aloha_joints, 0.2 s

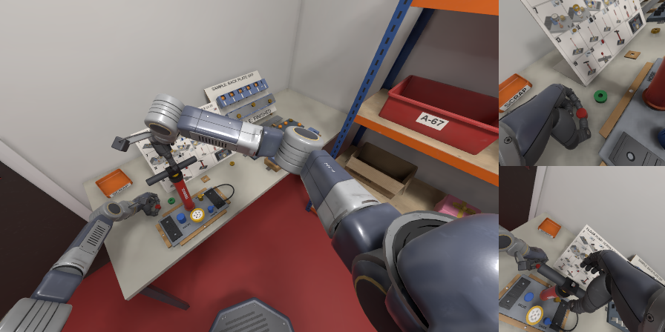R joints 1 81 -70 69 50 -76 40, 585 96 1076, 0 -1 -100, 91 41 0, 73, tips 15 3 125, 21 91 126, 4 91 125, -12 91 122, -27 92 108. L joints 39 46 -70 42 76 -35 -13, 628 229 764, -3 -34 -94, -100 8 0, 8, tips 18 -31 107, 19 -62 108, 6 -45 63, -10 -43 56, -22 -41 51. Torso joints 638. Base. Camera 110 -23 1498, 64 -21 -74, -31 -95 0
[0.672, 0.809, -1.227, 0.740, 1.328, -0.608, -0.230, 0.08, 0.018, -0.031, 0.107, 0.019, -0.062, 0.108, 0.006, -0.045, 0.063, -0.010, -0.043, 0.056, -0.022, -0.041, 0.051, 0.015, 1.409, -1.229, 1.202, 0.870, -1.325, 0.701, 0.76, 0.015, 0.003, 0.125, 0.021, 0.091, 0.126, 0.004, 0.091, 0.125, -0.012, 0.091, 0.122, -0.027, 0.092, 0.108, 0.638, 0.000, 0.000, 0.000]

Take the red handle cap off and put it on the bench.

[0.656, 0.801, -1.213, 0.710, 1.344, -0.593, -0.262, 0.00, 0.019, -0.037, 0.103, 0.020, -0.052, 0.104, 0.006, -0.045, 0.063, -0.010, -0.042, 0.056, -0.021, -0.041, 0.051, 0.015, 1.409, -1.229, 1.201, 0.871, -1.325, 0.699, 0.76, 0.015, 0.002, 0.125, 0.021, 0.091, 0.126, 0.004, 0.091, 0.125, -0.012, 0.092, 0.122, -0.027, 0.092, 0.108, 0.638, 0.000, 0.000, 0.000]
